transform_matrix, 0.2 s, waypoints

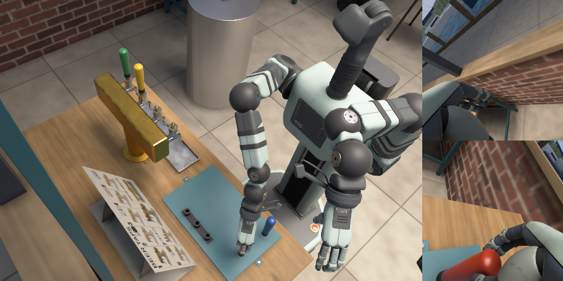R 477 140 116, -1 0 -100, 76 65 0, 26, tips 13 21 104, 20 60 105, 5 60 105, -9 34 53. L 498 304 542, 1 0 -100, -66 -75 0, 81, tips 13 10 103, 18 -89 104, 3 -89 105, -11 -90 102. Base. Camera 862 337 1237, -39 -43 -81, -80 60 7
right matrix: -0.647 0.762 -0.007 0.477 0.762 0.647 0.004 0.140 0.008 -0.003 -1.000 0.116; gripper: 0.026; thumb: 0.013 0.021 0.104; index: 0.020 0.060 0.105; middle: 0.005 0.060 0.105; ring: -0.009 0.034 0.053
left matrix: 0.750 -0.661 0.008 0.498 -0.661 -0.750 -0.002 0.304 0.007 -0.004 -1.000 0.542; gripper: 0.081; thumb: 0.013 0.010 0.103; index: 0.018 -0.089 0.104; middle: 0.003 -0.089 0.105; ring: -0.011 -0.090 0.102
base: 0.000 0.000 0.000

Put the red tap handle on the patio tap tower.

right matrix: -0.647 0.762 -0.008 0.477 0.762 0.647 0.004 0.140 0.008 -0.004 -1.000 0.117; gripper: 0.011; thumb: 0.013 0.029 0.102; index: 0.020 0.054 0.104; middle: 0.005 0.054 0.103; ring: -0.009 0.034 0.051
left matrix: 0.750 -0.661 0.008 0.498 -0.661 -0.750 -0.001 0.304 0.007 -0.005 -1.000 0.542
